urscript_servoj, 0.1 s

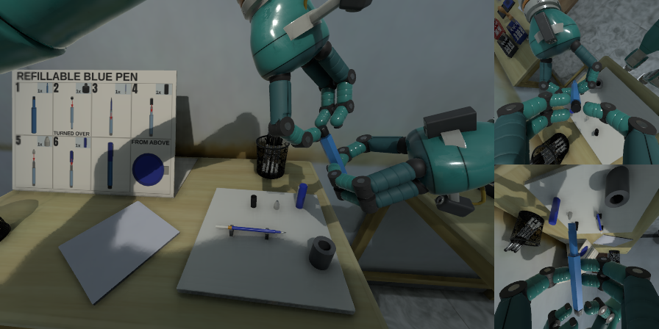R joints 78 76 -99 125 -51 -6 23, 422 -89 154, 38 80 -47, -93 34 -16, 9, tips 0 -15 129, 12 11 129, -12 12 130. L joints 71 29 -44 102 79 -86 29, 419 -66 211, -4 -49 -87, -69 64 -33, 16, tips 0 17 129, 12 -16 131, -12 -16 131. Torso joints 472. Base. Head 6 32. Camera 197 9 296, 85 9 -52, 10 -99 0
servoj([1.3691, 1.3313, -1.7234, 2.1742, -0.8952, -0.1097, 0.4091]) # right
rq_move(237) # right
set_thumb([0.000, -0.015, 0.129]) # right
set_index([0.012, 0.011, 0.129]) # right
set_middle([-0.012, 0.012, 0.130]) # right
servoj([1.2424, 0.5105, -0.7729, 1.7820, 1.3718, -1.4945, 0.5074]) # left
rq_move(223) # left
set_thumb([0.000, 0.017, 0.129]) # left
set_index([0.012, -0.016, 0.131]) # left
set_middle([-0.012, -0.016, 0.131]) # left
set_torso([0.472])
set_base([0.000, 0.000, 0.0000])
set_head([0.1007, 0.5504])

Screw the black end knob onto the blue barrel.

rq_move(255) # right
set_thumb([0.000, -0.006, 0.125]) # right
set_index([0.012, 0.004, 0.125]) # right
set_middle([-0.012, 0.005, 0.127]) # right
servoj([1.2235, 0.4844, -0.7408, 1.7818, 1.3421, -1.5306, 1.0225]) # left
rq_move(222) # left
set_index([0.012, -0.017, 0.131]) # left
